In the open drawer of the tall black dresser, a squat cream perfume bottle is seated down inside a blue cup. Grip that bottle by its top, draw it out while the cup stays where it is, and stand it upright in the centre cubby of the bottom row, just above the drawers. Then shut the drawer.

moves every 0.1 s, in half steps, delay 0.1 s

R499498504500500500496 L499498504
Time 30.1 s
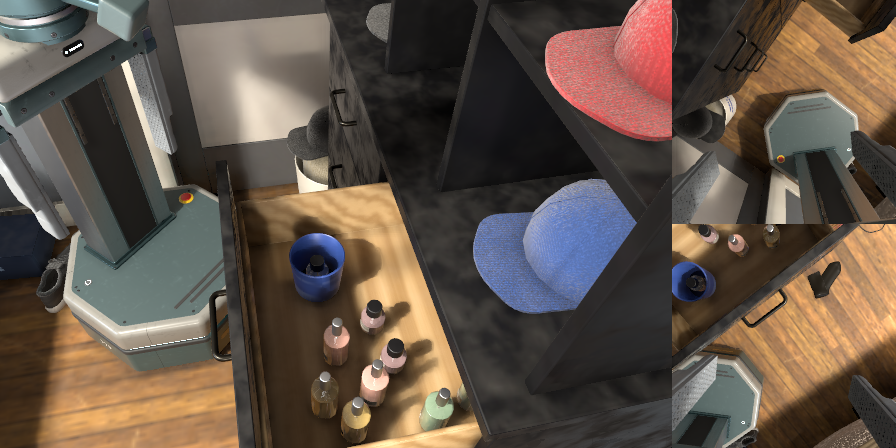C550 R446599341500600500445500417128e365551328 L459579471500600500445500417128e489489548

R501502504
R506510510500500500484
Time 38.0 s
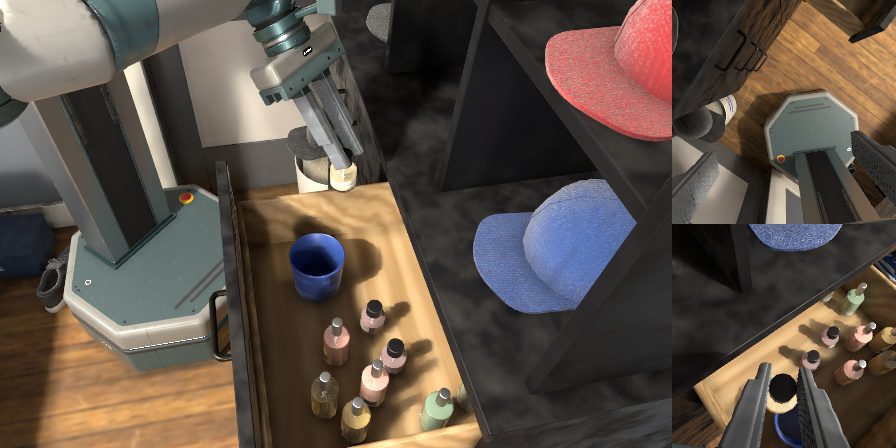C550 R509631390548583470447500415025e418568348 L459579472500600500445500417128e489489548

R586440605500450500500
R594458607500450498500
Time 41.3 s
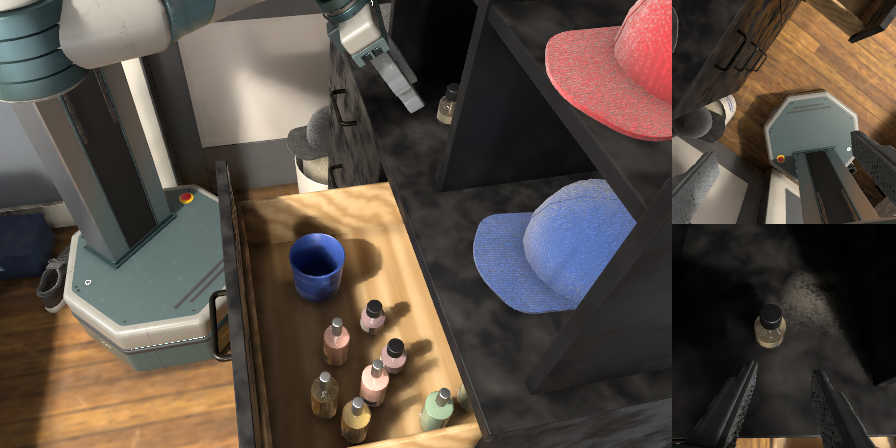C550 R529625416558581504508499400043e429566358 L459579472500600500445500417128e489489548

R373510412499496496491
R375514411
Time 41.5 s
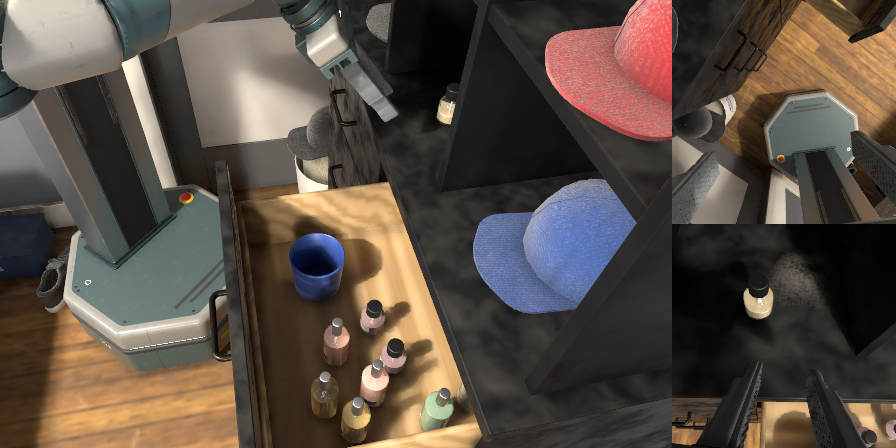C550 R519626409560580504509499400034e420566350 L459579472500600500445500417128e489489548

R376518409499496498491
R378522407497496495500
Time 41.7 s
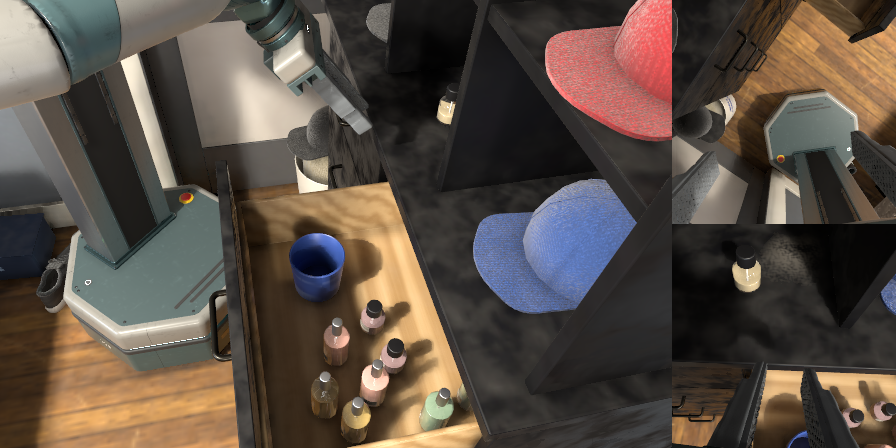C550 R510627402560580504509498400025e410568342 L459579472500600500445500417128e489489548

R381524406497496495491
R380528408497496495500
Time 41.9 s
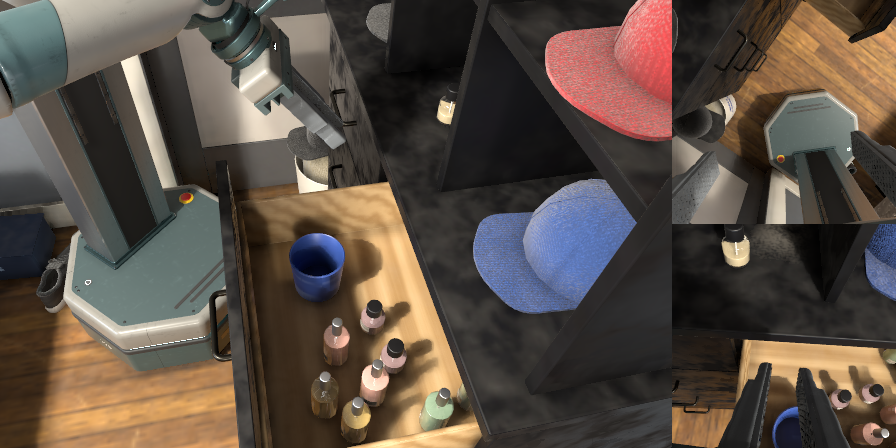C550 R500628394562579505511497401016e398569336 L459579472500600500445500417128e489489548

R382530410499498496500
R382534410499498496500
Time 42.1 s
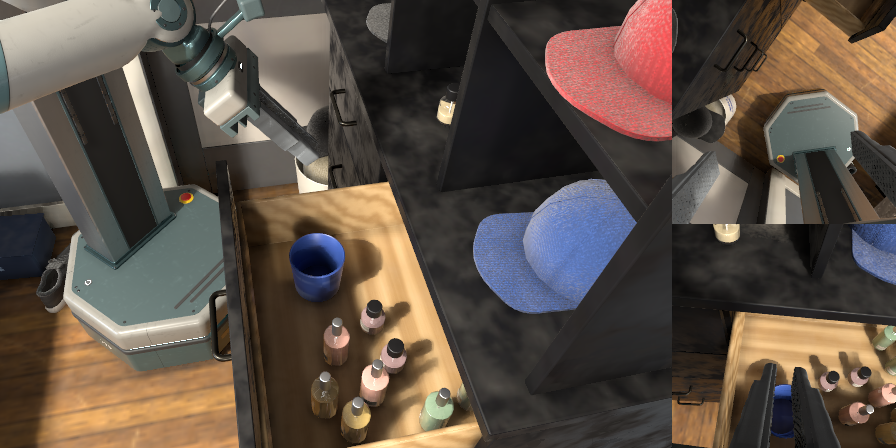C550 R491631387563578505511497401016e386571332 L459579472500600500445500417128e489489548

R383536412499498496500e337518475
R385542413497496495500e339516486
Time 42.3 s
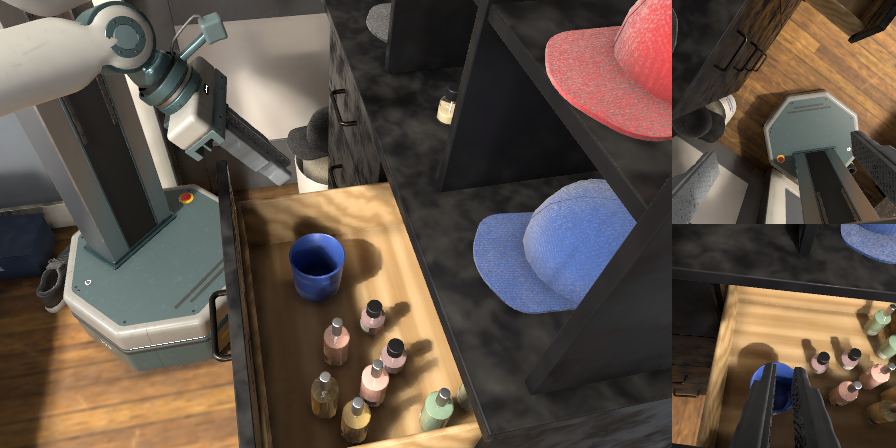C550 R482634380564577505512496401016e373573328 L459579471500600500445500417128e489489548

R387550415497496495497e339512494
R394566419499498496500e353518504
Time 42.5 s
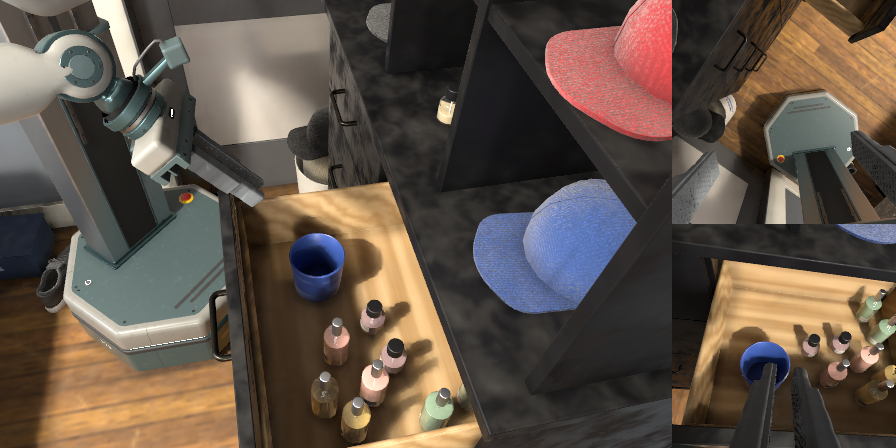C550 R473637373565576505513495401016e360574327 L459579471500600500445500417128e489489548

R403578423499500494500e368524512
R426596433e405528512
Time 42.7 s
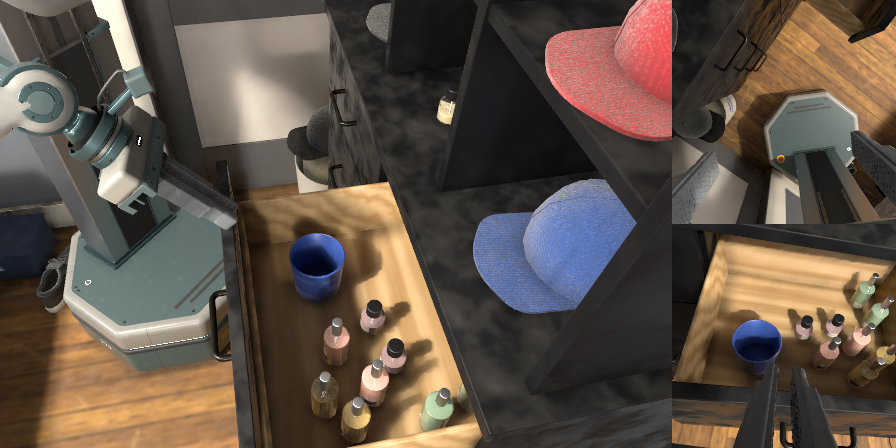C550 R465642366566575505514495401013e348575327 L459579471500600500445500417128e489489548

R448608444
R476604461500500498500
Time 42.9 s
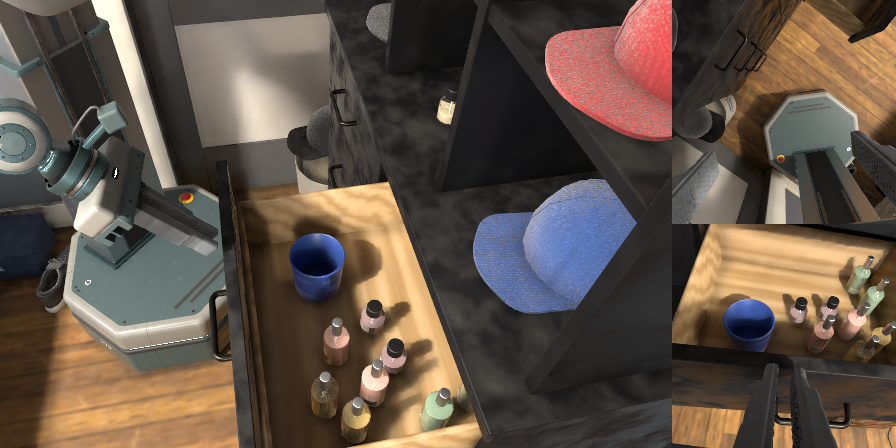C550 R459650360567574505513495401013e338578328 L459579471500600500445500416128e489489548

R500588475
R518558492
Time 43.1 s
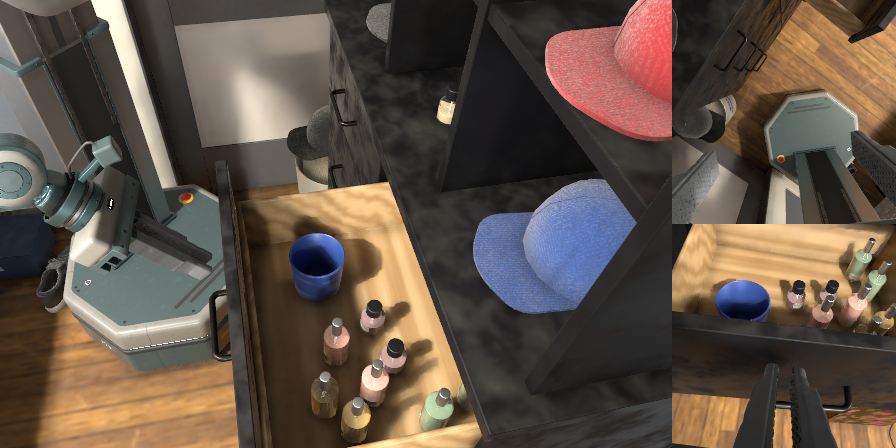C550 R457658357567574505513495401013e335580328 L459579471500600500445500417128e489489548

R533530502
R545508511
